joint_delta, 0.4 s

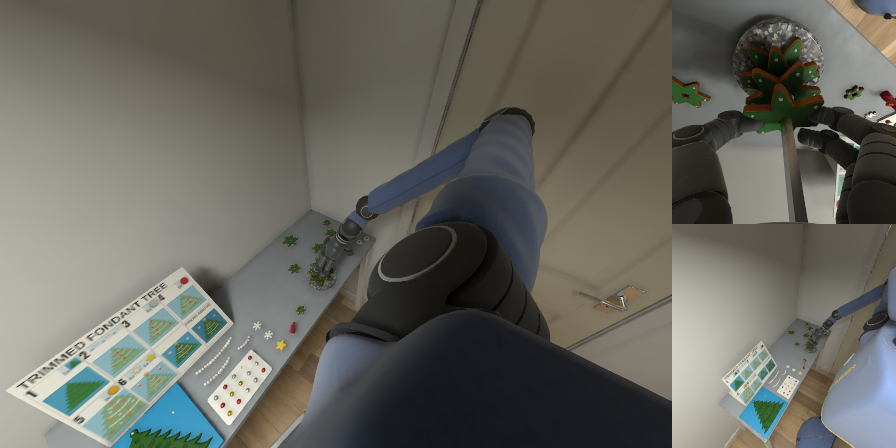R joints 44 94 -89 119 -19 -4 -12, 506 -529 96, 41 34 -85, -46 88 13, 46, tips 0 -37 162, 15 37 161, -15 28 158. Torso joints 897. Base. Head -55 43. Camera 101 -80 899, 42 -60 -68, -82 -57 0

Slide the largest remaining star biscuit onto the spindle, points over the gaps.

R495494496494509497496485t500502500i500496500m500500501 B500500500
